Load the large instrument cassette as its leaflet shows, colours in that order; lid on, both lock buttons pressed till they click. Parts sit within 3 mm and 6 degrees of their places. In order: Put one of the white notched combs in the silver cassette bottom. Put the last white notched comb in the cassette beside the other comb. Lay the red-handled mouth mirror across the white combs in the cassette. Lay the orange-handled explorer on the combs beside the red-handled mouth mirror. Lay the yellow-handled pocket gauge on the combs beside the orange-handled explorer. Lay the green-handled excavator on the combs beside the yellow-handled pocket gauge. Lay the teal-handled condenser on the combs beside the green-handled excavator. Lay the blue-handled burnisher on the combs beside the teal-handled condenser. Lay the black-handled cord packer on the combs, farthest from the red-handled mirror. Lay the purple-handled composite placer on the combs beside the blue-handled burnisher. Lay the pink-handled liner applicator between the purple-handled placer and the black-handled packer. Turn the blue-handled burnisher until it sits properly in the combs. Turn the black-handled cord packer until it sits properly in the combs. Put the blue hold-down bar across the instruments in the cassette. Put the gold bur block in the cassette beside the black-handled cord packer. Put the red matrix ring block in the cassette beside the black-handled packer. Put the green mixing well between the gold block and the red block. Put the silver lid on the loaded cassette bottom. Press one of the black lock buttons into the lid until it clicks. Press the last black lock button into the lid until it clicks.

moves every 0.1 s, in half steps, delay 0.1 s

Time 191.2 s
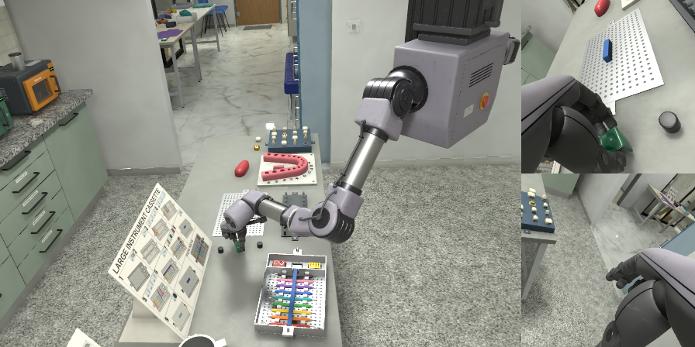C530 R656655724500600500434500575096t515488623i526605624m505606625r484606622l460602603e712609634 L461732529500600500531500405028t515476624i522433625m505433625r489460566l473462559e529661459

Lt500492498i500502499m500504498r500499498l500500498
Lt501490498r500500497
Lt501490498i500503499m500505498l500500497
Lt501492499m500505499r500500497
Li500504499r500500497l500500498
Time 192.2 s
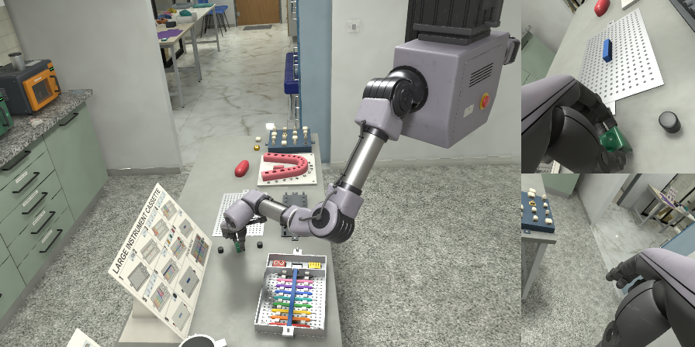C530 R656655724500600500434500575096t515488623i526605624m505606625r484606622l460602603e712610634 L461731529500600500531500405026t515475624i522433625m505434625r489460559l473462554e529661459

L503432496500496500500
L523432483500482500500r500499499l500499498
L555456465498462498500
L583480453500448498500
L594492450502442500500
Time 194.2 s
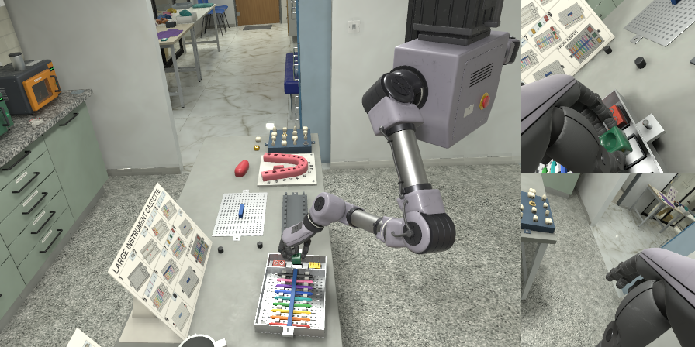C530 R656655724500600500434500575096t515488623i526605624m505606625r484606622l460602603e712610634 L508724501502600497599497484026t515475624i522433625m505434625r488458556l472460551e580655436

L498524502487500490500
L497520504
L497514504500500500500
L497504504504500503500
L498502500507500507500t502492499i500503500r500499499l500499500
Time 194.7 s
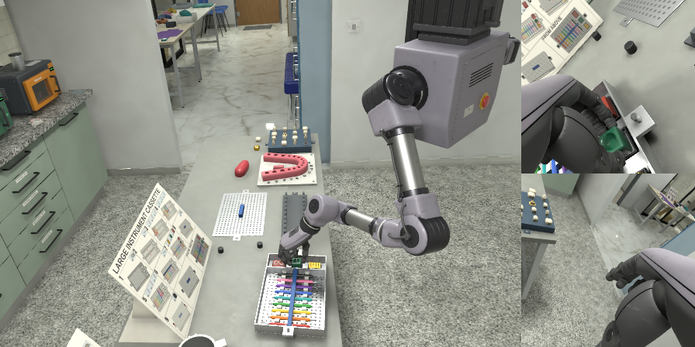C530 R656655724500600500434500575096t515488623i526605624m505606625r484606622l460602603e712609634 L508730502508599489598490485026t515475624i522433625m505434625r488458556l472460551e581661443

L503502496511500510500
L505504495513500510500
L505502495513500510500
L505504497509500505500
hold
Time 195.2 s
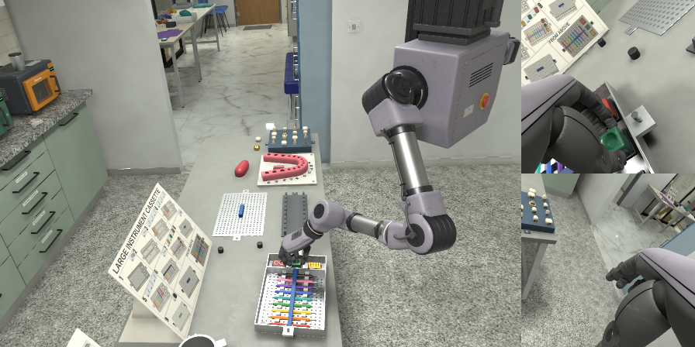C530 R656655724500600500434500575096t515488623i526605624m505606625r484606622l460602603e712610634 L508730501501600498599499484026t516475625i522433625m505434625r488457555l472460551e583658439

hold
Lt500492498i500504499
hold
hold
Lt500496499i500502499m500502499
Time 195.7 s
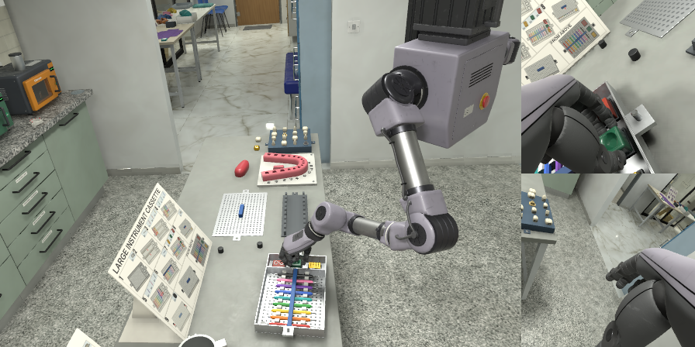C530 R656655724500600500434500575096t515488623i526605624m505606625r484606622l460602603e712610634 L508731501500600500599500484026t516474624i522433625m505434625r488457555l472460551e583657438

Lt501500500i500499500m500501500
Lt501500500m500499500
Lt500501500i500499500
Lt500501500i500499500m500499500
Lt500502500i500499500m500499500
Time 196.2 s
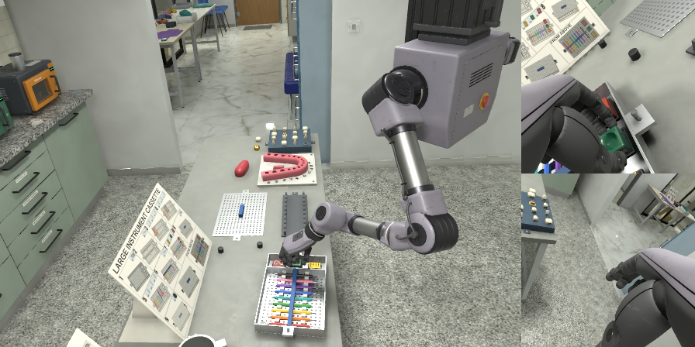C530 R656655724500600500434500575096t515488623i526605624m505606625r484606622l460602603e712610634 L508731501500600500599500484029t516476624i522432625m505432626r488457555l472460551e583657438

Lt500504500i500496500m500496500
Lt500503500
Lr500501503l500501503
Lr500503506l501502505
Lt499500500r500503507l501502506
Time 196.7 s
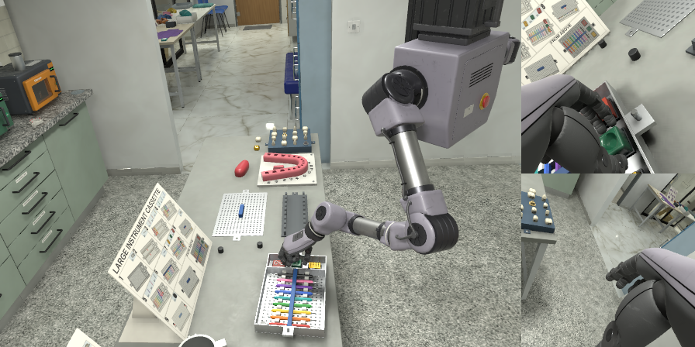C530 R656655724500600500434500575096t515488623i526605624m505606625r484606622l460602603e712609634 L508731501501600500599499484036t516479624i523428625m505428626r488457556l472460552e583657438

Lr500502506l500502505
L500494500r500500505
L500482500l500500502
L497464504l500500501
L493446509
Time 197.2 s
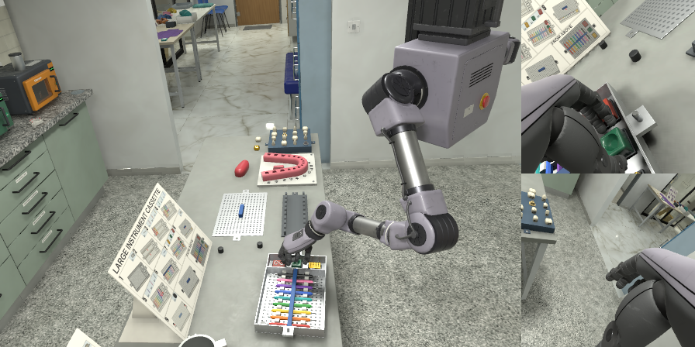C530 R656655724500600500434500575096t515488623i526605624m505606625r484606622l460602603e712609634 L508729501500600500599500484036t515479624i523428625m505428626r489460565l473463559e583656438

L479448535500498500500t500496500i500504500m500504500
L456468573t500497500i500501500m500502500
L442488603500496500500t501493499i500503500m500504499r500500499l500500499
L437498610t500498500i500502500m500502500r500500501l500500501
L437498608500496500500t500498500i500502500m500502500r500500501l500500501
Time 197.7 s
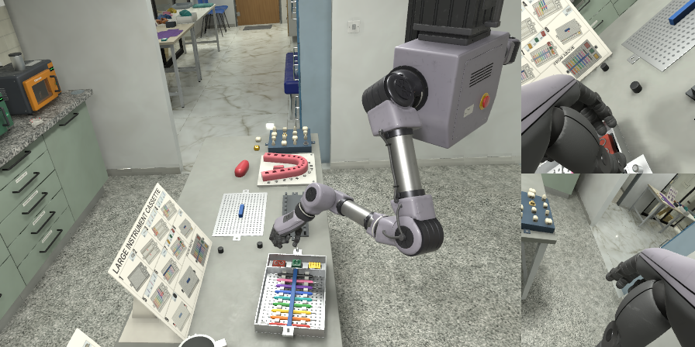C530 R656655724500600500434500575096t515488623i526605624m505606625r484606622l460602603e712609634 L500720515500600500599500486030t515476624i523430625m505431625r489460566l473462559e578667449

L435498610t500495499i500503499m500503499r500500499l500500499
L435498610500496500500t500501500i500501500m500501500r500500499l500500499
L437500608t500501500r500501500l500500499
L437500606500496502500r500500501l500500501
L437500606500496502500m500499500
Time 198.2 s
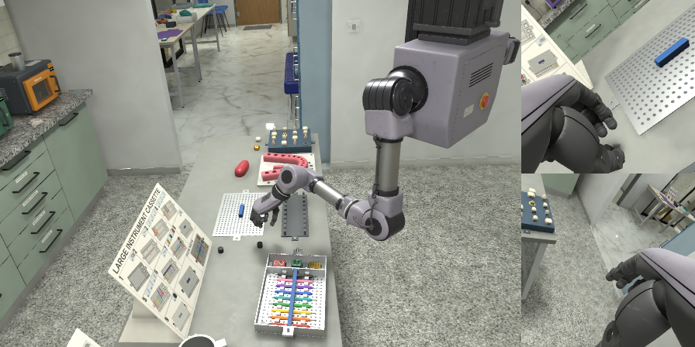C530 R656655724500600500434500575096t515488623i526605624m505606625r484606622l460602603e712609634 L483720543501600500599499489025t515473624i522432625m505433625r489460565l473463559e568682487

L435498610
L435498610500496500500
L437500605
L439504605502496502500
L453516580
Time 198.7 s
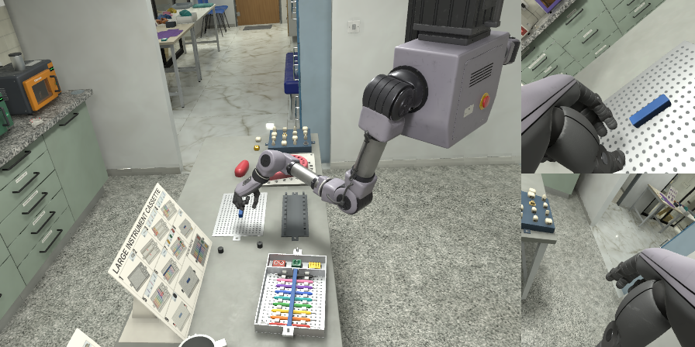C530 R656655724500600500434500575096t515488623i526605624m505606625r484606622l460602603e712610634 L466720572501600500600499492027t515474624i522432625m505432625r489460566l473462560e552679518

L471534549
L487538518
L497524504
hold
L500502498500500500500
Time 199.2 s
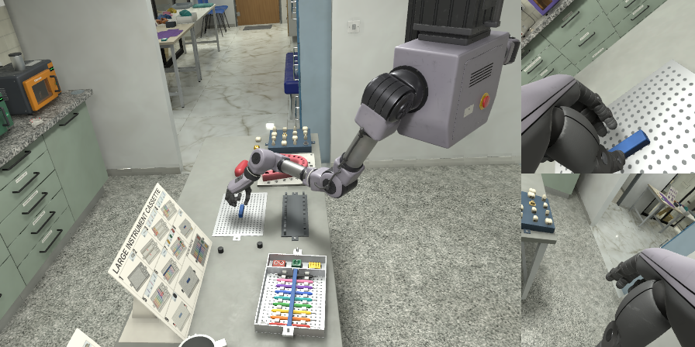C530 R656655724500600500434500575096t515488623i526605624m505606625r484606622l460602603e712609634 L459726584500600500600500493027t515474624i522432625m505432625r489460566l473462560e545674529

hold
L500512500
L504530501
L506540501
L504536501
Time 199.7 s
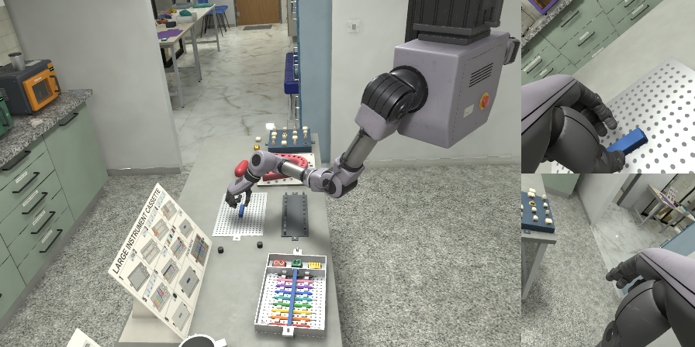C530 R656655724500600500434500575096t515488623i526605624m505606625r484606622l460602603e712610634 L459728584500600500600500493027t515474624i522432625m505432625r489460566l473462560e545674529

L500524500
hold
hold
hold
Lt500497500i500504500m500504500
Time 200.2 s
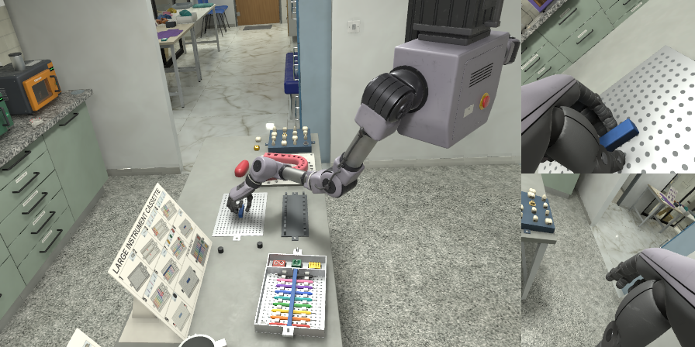C530 R656655724500600500434500575096t515488623i526605624m505606625r484606622l460602603e712610634 L460734584500600500600500493027t515474624i522432625m505432625r489460566l473462560e545674529

Lt500496500i500505500m500505500
Li500505500m500505500
Lt500496500i500505500m500505500
Lt500497500i500505500m500505500
Lt500497501i500501500m500500499
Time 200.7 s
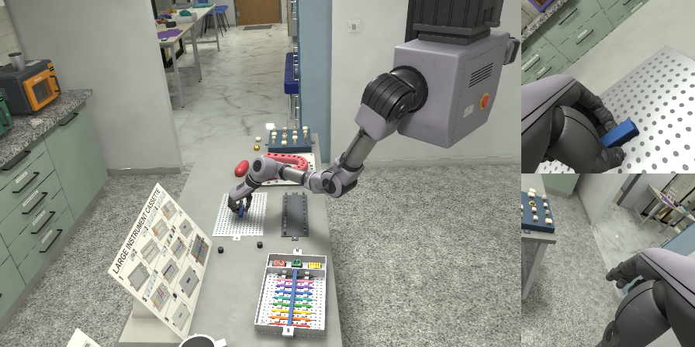C530 R656655724500600500434500575096t515488623i526605624m505606625r484606622l460602603e712610634 L460734584500600500600500493016t515469624i522438626m505438626r489460566l473462560e545674529

Lt500497500m500499499
Lt500495498i500505498m500504498
Lt502484494i499512497m500511497r500500497l500500498
Lt503473489i499517494m500516494
Lt504471487i499517493m500515493r500500497l500500497
Lt504469486i499517493m500515493r500500497
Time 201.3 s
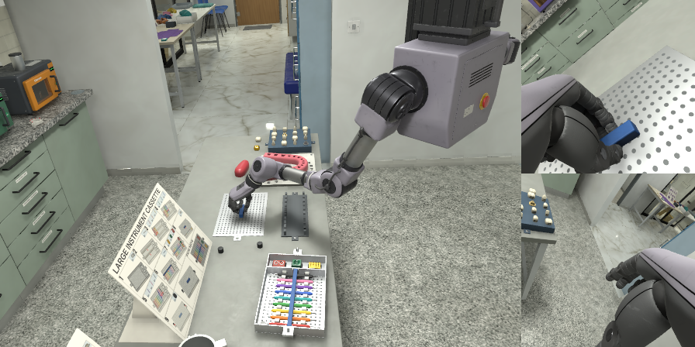C530 R656655724500600500434500575096t515488623i526605624m505606625r484606622l460602603e712610634 L460734584500600500600500493011t515467624i521441625m505441625r489460564l473462558e545674529

Lr500500497l500500498
Lr500500497l500500498
Lr500500497l500500498
L500492500
L500480500r500499497l500499498
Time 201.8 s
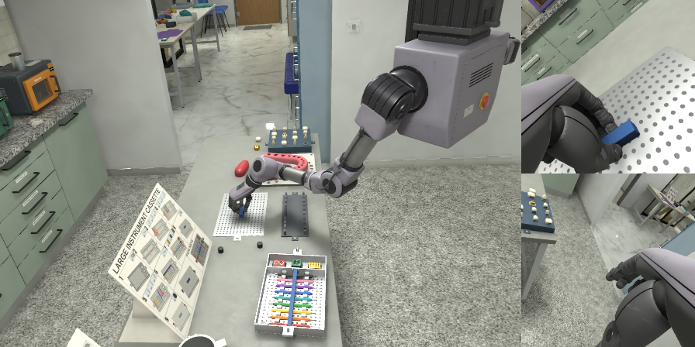C530 R656655724500600500434500575096t515488623i526605624m505606625r484606622l460602603e712609634 L460734584500600500600500493010t515466624i521441625m505441625r489460559l473462555e545674529

L500456500
L498430502
L506420485m500516492r500499499l500499498
L522432457500504500500
L538458426498508500500
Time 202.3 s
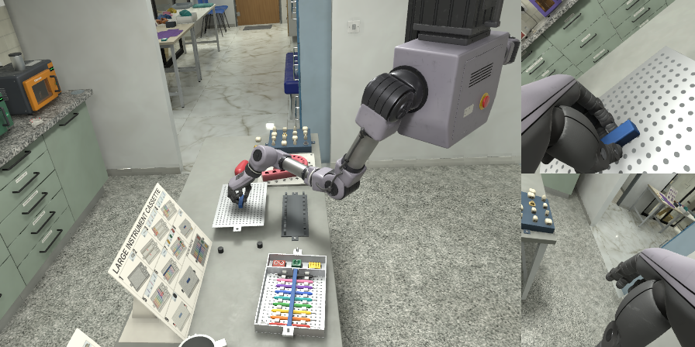C530 R656655724500600500434500575096t515488623i526605624m505606625r484606622l460602603e712609634 L461720582500600500600500493010t515466624i521441625m505441625r488458556l473461552e547675528

L546480411498512500500
L549492408500512500500
L551498404500512500500
L552500402500512500500
L549500404500512498500
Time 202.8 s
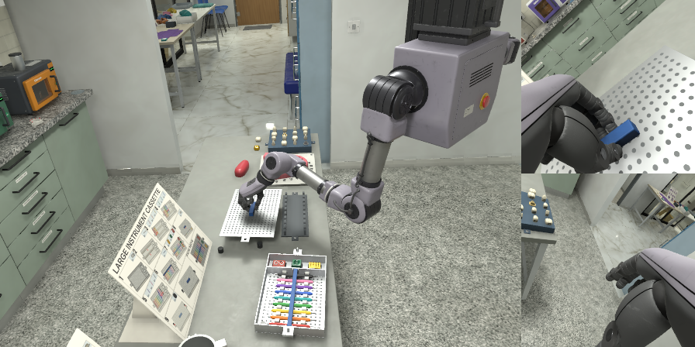C530 R656655724500600500434500575096t515488623i526605624m505606625r484606622l460602603e712609634 L474716559499600500598501483010t515466624i521441625m505441625r488458556l472461551e558682505

L549498406500512498500
L549498406498510500500
L551500404498510500500
L549500406500512500500
L544498415500510498500
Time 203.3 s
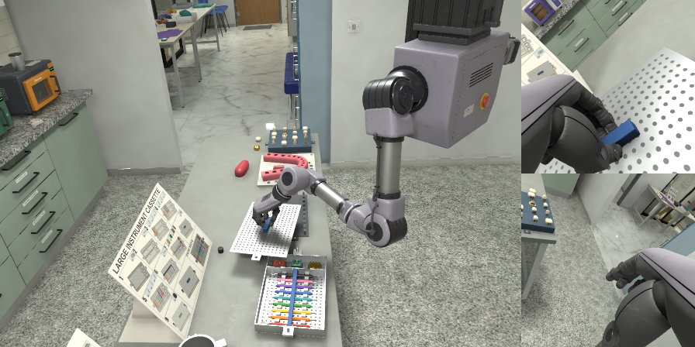C530 R656655724500600500434500575096t515488623i526605624m505606625r484606622l460602603e712610634 L487716534500600500596500473010t515466624i521441625m505441625r488458556l472461551e567679473

L538498428500508498500
L522498459500506500500
L511498481
hold
hold
